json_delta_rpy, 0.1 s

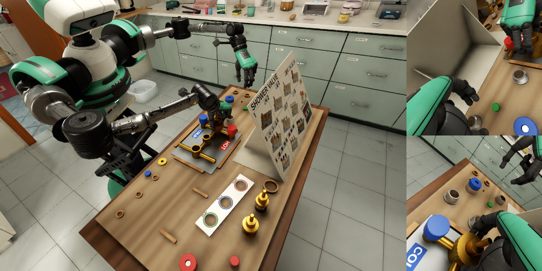R 539 47 75, 0 -1 -100, 23 97 -1, 49, tips 14 15 124, 24 79 125, 7 79 125, -10 40 63, -21 39 57. L 596 271 144, 0 0 -100, -70 71 0, 47, tips 15 -15 124, 23 -77 125, 6 -78 125, -10 -40 66, -21 -39 59. Base. Camera 738 -545 604, -30 66 -69, 94 34 -8

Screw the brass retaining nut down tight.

{"right": {"rotation": {"roll": 0.1, "pitch": -0.2, "yaw": -8.3}, "grip": 0.36, "index": {"index_x": 0.1, "index_y": -1.0, "index_z": 0.0}, "middle": {"middle_x": -0.5, "middle_y": -1.0, "middle_z": 0.2}, "ring": {"ring_x": 0.0, "ring_y": 0.0, "ring_z": -1.0}, "little": {"little_x": 0.8, "little_y": 0.5, "little_z": -1.5}}}
